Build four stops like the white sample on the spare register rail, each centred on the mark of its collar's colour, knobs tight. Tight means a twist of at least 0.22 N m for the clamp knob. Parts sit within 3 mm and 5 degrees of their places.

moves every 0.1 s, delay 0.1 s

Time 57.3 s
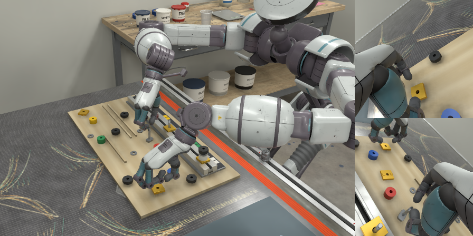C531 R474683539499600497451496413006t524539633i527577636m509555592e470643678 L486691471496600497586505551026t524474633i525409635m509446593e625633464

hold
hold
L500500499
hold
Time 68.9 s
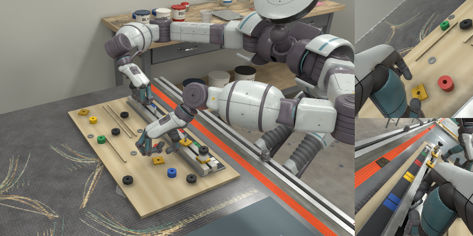C531 R464690593504600495560493420010t524537633i526579635m509555592e480652719 L485689507496600499596504527028t524476634i525409635m509446593e618629466

hold
hold
L500500499
hold
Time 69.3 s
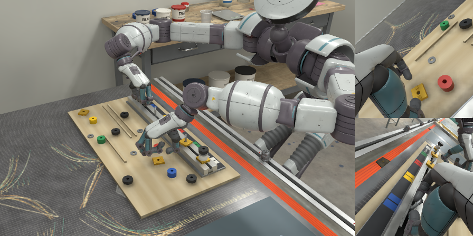C531 R464690593504600495560493420010t524537633i526579635m509555592e480652719 L485689507496600499596505527028t524476634i525409635m509446593e618629466

hold
hold
L500509500
L499518500
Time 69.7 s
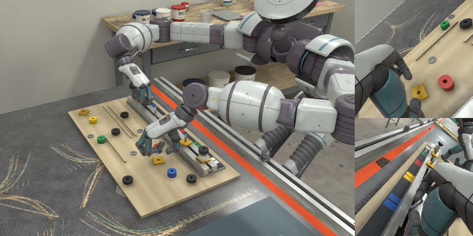C531 R464690593504600495560493420010t524537633i526579635m509555592e480652719 L485689507495600499596505527028t524476634i525409635m509446593e618629466

L500521499
L500516499
L500509500
hold
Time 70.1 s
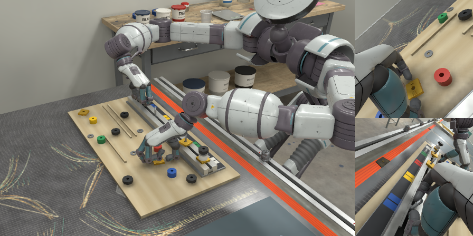C531 R464690593504600495560493420010t524537633i526579635m509555592e480652719 L485697506496600499596505527028t524476633i525409635m509446593e618633466

hold
hold
Lt501498500i500502500
Lt500495500i500505500
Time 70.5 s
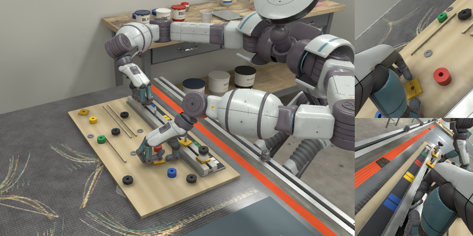C531 R464690593504600495560493420010t524537633i526579635m509555592e480652719 L485697507496600499596504527028t524475633i525409635m509446593e618633466

hold
Lt500496500i500505500
Lt501497500i501505500
Li501505500
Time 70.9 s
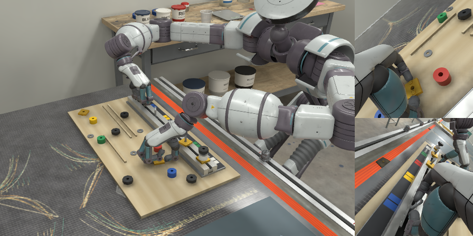C531 R464690593504600495560493420010t524537633i526579635m509555592e480652719 L485697507496600499596504527019t524470633i525416635m509446593e618633466

Lt500497500i500499500
Lt501500500i500502499m500500499
Lt501496499i501506498m500500497
Lt501493498i502510497m500501496
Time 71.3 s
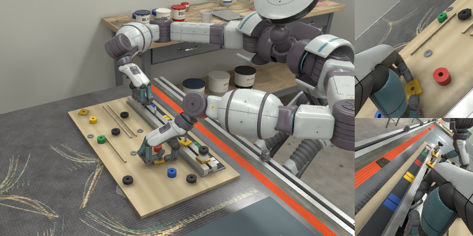C531 R464690593504600495560493420010t524537633i526579635m509555592e480652719 L485697507496600499596505527018t524469633i526417635m509446592e618634466

Lt501492498i502509497m500500496
R500500500 Lt501490497i502511496m500500496
Li501511496m500500496
Lm500500496
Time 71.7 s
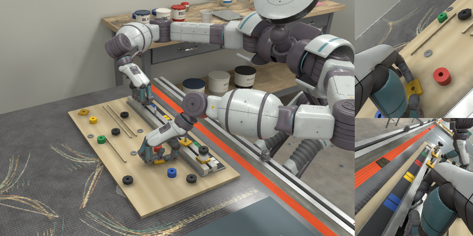C531 R465690593504600495560493420010t524537633i526579635m509555592e480652719 L485697507496600499596505527016t524468633i527418635m509446587e618633466

Lm500500496
hold
Lm500500496
hold
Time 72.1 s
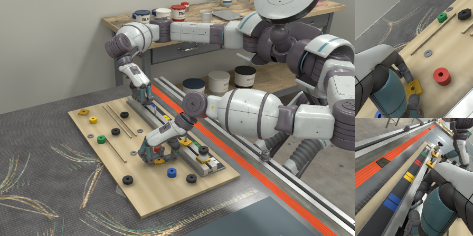C531 R465690593504600495560493420010t524537633i526579635m509555592e480652719 L485697507496600499596505527016t524468633i526417635m509446583e618633466

hold
L500495500m500498498e499495501
L500487500e500492501
L499478500e501488501
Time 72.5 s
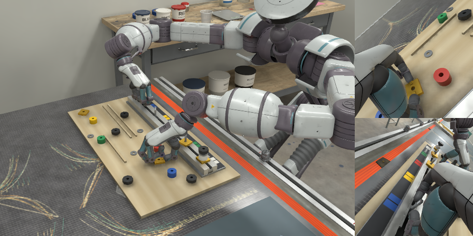C531 R464690593504600495560493420010t524537633i526579635m509555592e480652719 L485695507496600499596504527017t525468634i526418635m509445579e618633466

L500475501
L498477504500502500500
L495484507500505500500
L490490512500508500500
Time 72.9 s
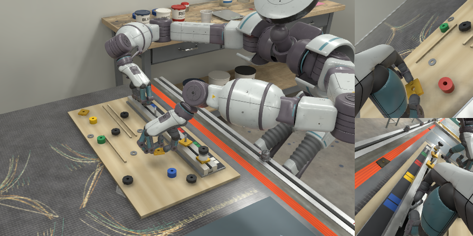C531 R465690593504600495560493420010t524537633i526579635m509555592e480652719 L484686508496600499597505525017t525468634i526418635m509444579e618629466

L488496517500511500500
L487499520500512500500
L487499520500513500500e486499504
L487499520500513500500e484499505
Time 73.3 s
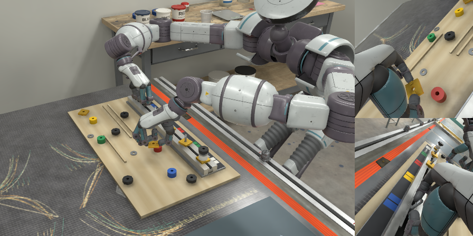C531 R464690593504600495560493420010t524537633i526579635m509555592e480652719 L479685515496600499599504509017t525468634i526418635m509444579e613628468

L487499520500513500500e485498505
L486499520501513500500
L487499521501513500500
L487500520500513501500
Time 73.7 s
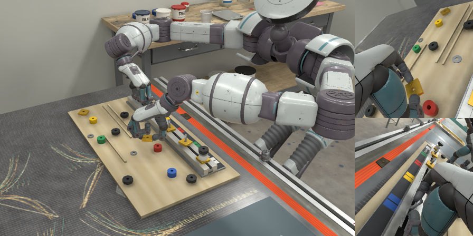C531 R464690593504600495560493420010t524537633i526579635m509555592e480652719 L474684523496600500599504490017t525468634i526418635m509444579e606628470

L487500520500513501500
L487499520500513500500
L487499521501513500500e481501508
L486499520501513500500e481504508
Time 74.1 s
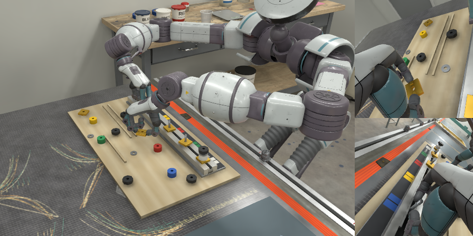C531 R464690593504600495560493420010t524537633i526579635m509555592e480652719 L467684533496600501595504469017t525468634i526418635m509444579e597630473

L487499520500513500500e479507509
L487500520500513500500e480508509
L486499520501513500500e480506510
L487499520501513500500
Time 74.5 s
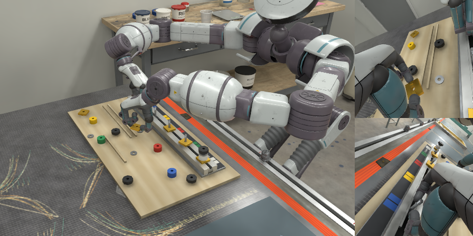C531 R464690593504600495560493420010t524537633i526579635m509555592e480652719 L462684541496600501588504453017t525468634i526418635m509444579e590632476

L487499521500513500500
L487499520500513500500
L487499521500513500500
L487500520500513500500e477506515
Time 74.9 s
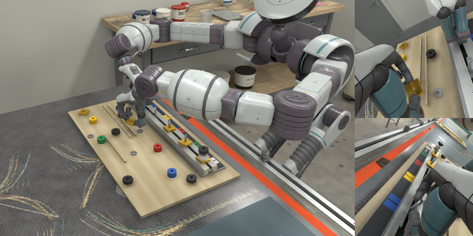C531 R464690593504600495560493420010t524537633i526579635m509555592e480652719 L457683549497600502578504437017t525468634i526418635m509444579e581635481

L487499520500513501500e476506516
L487499520500513500500e477507517
L487500521500512500500e477507518
L487499521500512500500t500490496i502511496e477506519
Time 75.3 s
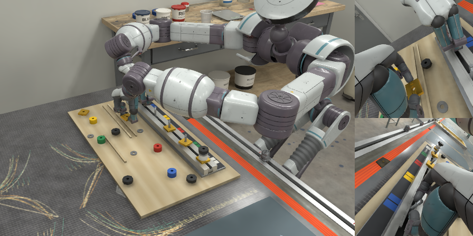C531 R464690593504600495560493420010t524537633i526579635m509555592e480653719 L452683558497600503564504423017t525468634i526418635m509444579e571639488

L488500519500512500500e478506519
L491507514500509500500e483507515
L494515508500505500500e490510509
L498521503500502500500e497512503
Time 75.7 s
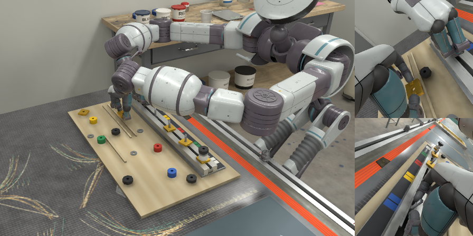C531 R464690593504600495560493420010t524537633i526579635m509555592e480653719 L447685565498600503552504415017t524468634i526418636m509444579e563641495

L500523500e500512500
L500520500e502510499
L500516500t500493497i501508497e500508500
L500509500t500497499i500503499
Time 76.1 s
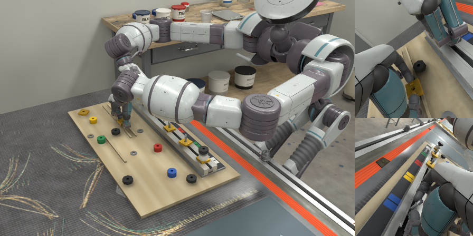C531 R464690593504600495560493420010t524537633i526579635m509555592e480652719 L447694565498600503551504414017t524468634i526418636m509444579e562646496

Lt500501500i500499500
hold
L500503500t500502500
Li500499500
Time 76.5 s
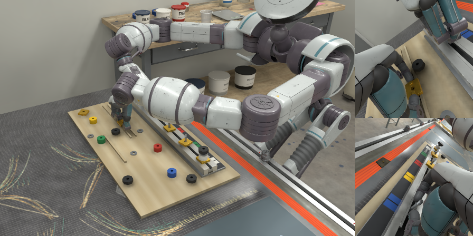C531 R465690593504600495560493420010t524537633i526579635m509555592e480652719 L447695565498600503551504414019t524469634i526416636m509444579e562647496

Lt500504501i499497500
Lt500507502i499492500m500501504
Lt498509504i498490502m500502508
Lt497510505i499493503m500502509
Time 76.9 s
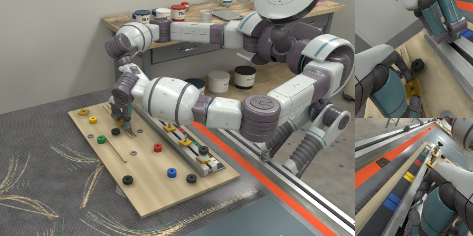C531 R465690593504600495560493420010t524537633i526579635m509555592e480652719 L447695565498600503551504414026t524474635i525410636m509445581e562647496

L500500499t497509504m500500508
L500497498t497509503m500500506
L499492498
L499487498t497504502m500500502
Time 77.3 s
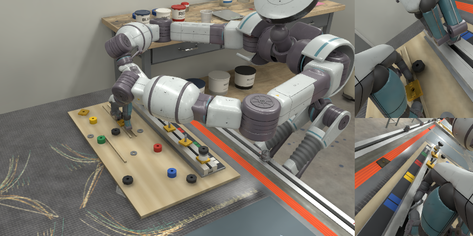C531 R464690593504600495560493420010t524537633i526579635m509555592e480652719 L447694565498600503551504414037t523482639i524405639m509446591e562647496

L500486499
L500491500t501497499
Lt503494497
hold
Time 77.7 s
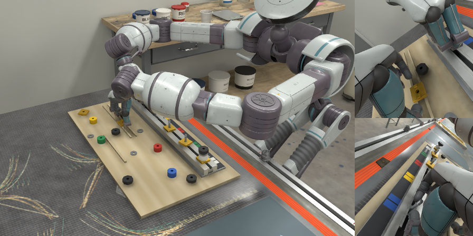C531 R465690593504600495560493420010t524537633i526579635m509555592e480652719 L447690565498600503551504414036t522482639i524405639m509446592e562645496

L500500500t501497498
R500497500
R500487500
R500475500
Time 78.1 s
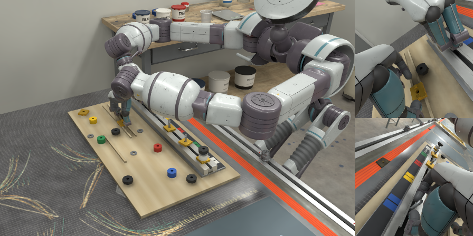C531 R464689593504600495560493420010t524537633i526579635m509555592e480652719 L447690565498600503551504414033t523478637i524405639m509446592e562645496

R500466502500501500500
R499461505500504500500e500483502
R497458513501510500500e505480513
R495459523501516500500e511482525 L501500500499498501500t501498497i501502497
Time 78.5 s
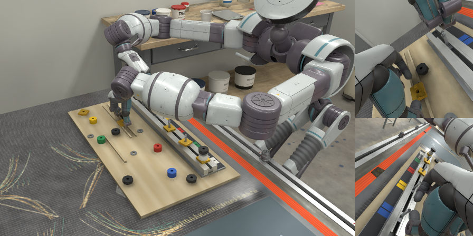C531 R464675594504600495556493418010t524537633i526579635m509555592e480648719 L447690565498600503551504414033t523478637i524405639m509446592e562645496

R492464531501522500500e517485535 L502499500497490504500t500499500i500502500e511486490
R492472535501524500500e521487539 L503500501494481508500t500496499i500505499m500500498
R493480532501523501500 L504498501491476510500t500499499i499500500m500500501
R494487528501520500500 L504500502490474509500t501498500i501502499m500500499
